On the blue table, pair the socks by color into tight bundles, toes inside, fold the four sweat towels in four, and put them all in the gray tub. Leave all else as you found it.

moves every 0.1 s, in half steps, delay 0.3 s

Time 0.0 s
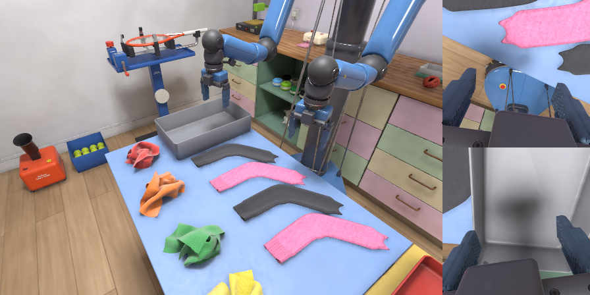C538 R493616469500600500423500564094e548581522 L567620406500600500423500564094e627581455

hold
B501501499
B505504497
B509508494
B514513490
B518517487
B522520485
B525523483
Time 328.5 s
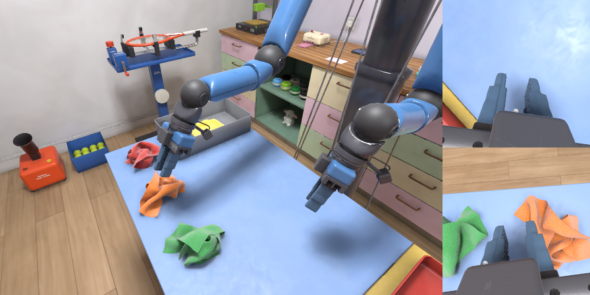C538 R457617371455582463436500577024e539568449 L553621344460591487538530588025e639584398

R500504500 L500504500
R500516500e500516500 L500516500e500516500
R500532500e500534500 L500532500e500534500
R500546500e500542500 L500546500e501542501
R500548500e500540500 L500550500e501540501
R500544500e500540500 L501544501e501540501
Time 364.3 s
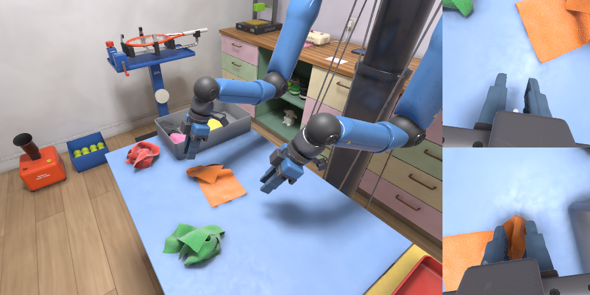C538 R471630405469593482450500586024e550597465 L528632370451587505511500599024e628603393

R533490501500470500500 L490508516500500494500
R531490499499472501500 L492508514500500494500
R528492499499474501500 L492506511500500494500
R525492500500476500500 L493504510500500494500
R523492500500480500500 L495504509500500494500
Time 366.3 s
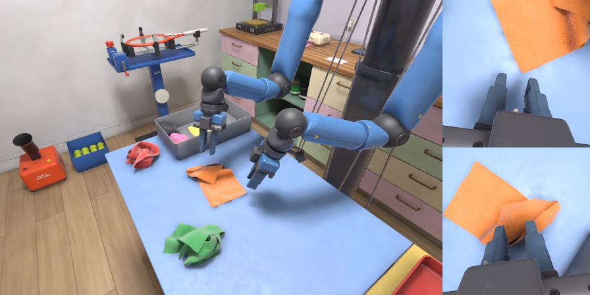C538 R487627402489594468404498527024e553598468 L520637379464593505514500599024e617601392

R504510487506466500500 L487506507
R504512487506468500500 L487506507500504497500
R504512490504470499500 L486506506
R504512490504472499500 L486506506500502500500
R504512490503476500500 L489508506500502500500
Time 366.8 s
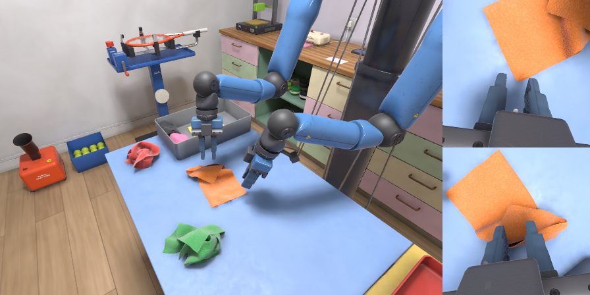C538 R488631399501596471400499491024e548596464 L515639381466594506517500599024e613600392

R505514491503480500500 L490508504500502500500
R504514493503484500500 L490508504500502500500
R504516493501490501500 L490508504
R504518493500494500500 L492510503
R503522494 L494514503
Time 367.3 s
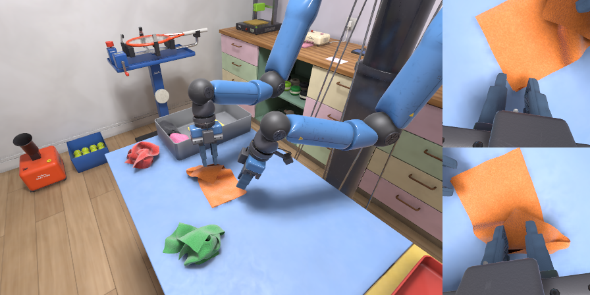C538 R489634397507596475404500472024e545594461 L513641382466594507519500598024e610599392

R503526494 L494518503
R504530496 L493522502
R504532496 L494524500
R504528496 L496522501
R503522497 L496516501
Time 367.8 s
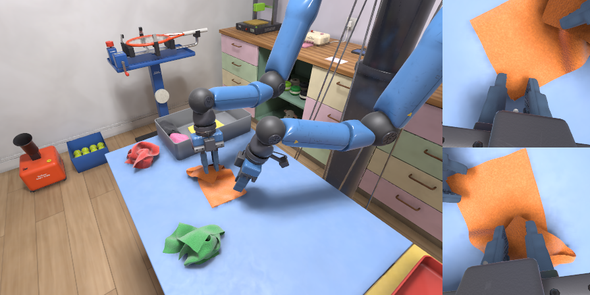C538 R490641395508597475405500470024e546594460 L510646383466594507519500598024e609599392

L499508501
R500502500
hold
hold
hold
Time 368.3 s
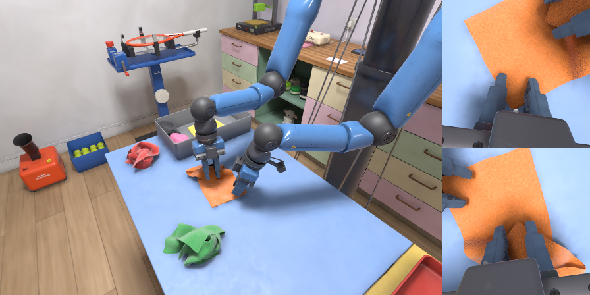C538 R490646394508596475405500470024e546595461 L510650383466594507519500598024e608599392

hold
R500504500 L500500500
R501508499
R501512499 L500502500
R501514499
R501512499500500500497 L500502500
R500510497
hold
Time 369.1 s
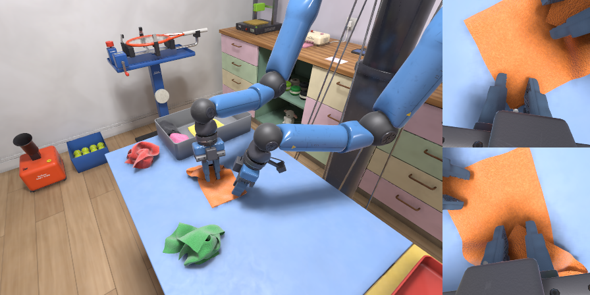C538 R490649394508596475405500470024e546595461 L510650383466594507519500598024e608599392

L500500500
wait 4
L500500500
R500502500 L500502500
R500504500 L499504501
L497504500
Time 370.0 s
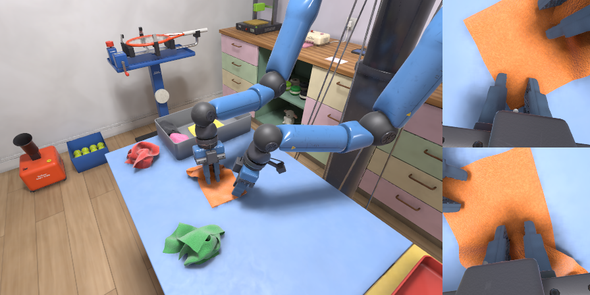C538 R490650393508596475405500470021e546594460 L509651383466594507519500598024e608599392

R501502499 L497504500500500500497
R501504499 L499504501500500500509
R501506499 L500504500
R501506499 L500506500
R499506499
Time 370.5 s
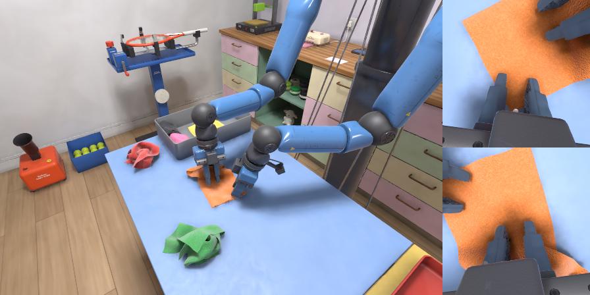C538 R491651393508596475405500470021e546594460 L509651383466594507519500598022e608598392

R499506499
R501506499500500500497 L500506500500500500497
R501506499
R500506500501500499493 L500506500501502499492
L500508500501500499500
